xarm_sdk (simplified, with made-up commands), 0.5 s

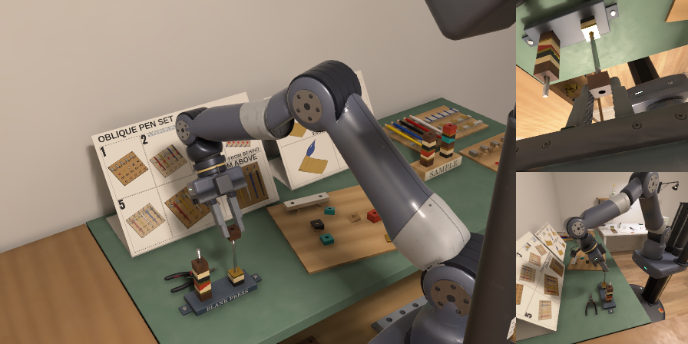R 507 137 160, -53 6 -85, -13 -99 1, 25. Base. Camera -283 668 876, 68 -52 -52, -63 -78 -4
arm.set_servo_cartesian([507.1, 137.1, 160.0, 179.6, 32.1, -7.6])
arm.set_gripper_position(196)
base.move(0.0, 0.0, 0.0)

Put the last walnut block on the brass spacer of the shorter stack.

arm.set_servo_cartesian([506.6, 137.1, 96.6, 179.5, 32.1, -7.6])
arm.set_gripper_position(2)
base.move(0.1, 0.1, 0.0)
